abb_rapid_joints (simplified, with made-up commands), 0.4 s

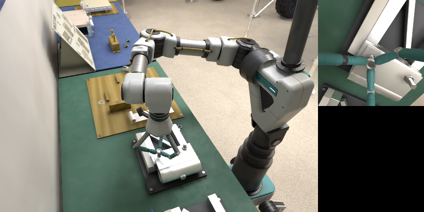R joints 108 20 -88 92 -83 94 69, 519 46 60, 0 0 -100, -100 -8 0, 14, tips 0 -14 166, 12 6 166, -12 7 166. Torso joints 211. Base. Camera 658 509 730, -21 -72 -66, -96 28 0
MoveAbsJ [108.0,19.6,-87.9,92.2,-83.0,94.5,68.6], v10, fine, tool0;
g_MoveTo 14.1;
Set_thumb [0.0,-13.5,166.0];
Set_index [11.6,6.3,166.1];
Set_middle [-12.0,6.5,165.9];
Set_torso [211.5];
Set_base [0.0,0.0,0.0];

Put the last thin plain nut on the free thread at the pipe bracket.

MoveAbsJ [108.9,19.7,-89.3,92.3,-82.1,93.1,117.0], v20, fine, tool0;
g_MoveTo 0.6;
Set_thumb [0.0,-7.9,163.3];
Set_index [3.0,2.1,162.0];
Set_middle [-4.9,1.9,162.7];
